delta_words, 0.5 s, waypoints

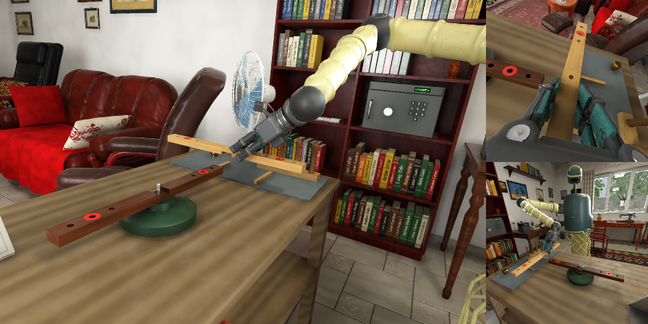R 17 232 857, -65 67 37, 50 0 87, 34. Base. Camera 1124, 2 30 95, 100 -7 0

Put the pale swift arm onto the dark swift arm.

R left 94 up 14 near 169 tipaway 1 tipleft 1 close 10 B500500500
